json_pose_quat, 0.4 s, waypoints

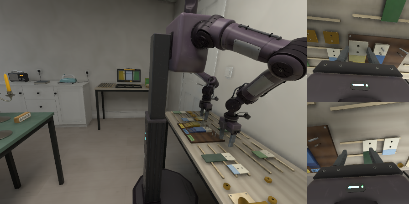R 245 -229 78, 0 0 -100, 0 -100 0, 69. L 293 104 76, 0 0 -100, 1 -100 0, 55. Base. Camera -266 -824 478, 16 95 -28, 99 -15 4
{"right": {"position": [0.245, -0.229, 0.078], "rotation": [0.000, -1.000, 0.001, 0.000], "gripper": 0.069}, "left": {"position": [0.293, 0.104, 0.076], "rotation": [0.001, -1.000, -0.003, -0.001], "gripper": 0.055}, "base": [0.000, 0.000, 0.000]}

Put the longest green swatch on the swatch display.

{"right": {"position": [0.234, -0.278, 0.049]}, "left": {"position": [0.271, 0.091, 0.072], "rotation": [0.001, -1.000, -0.002, 0.000], "gripper": 0.045}}
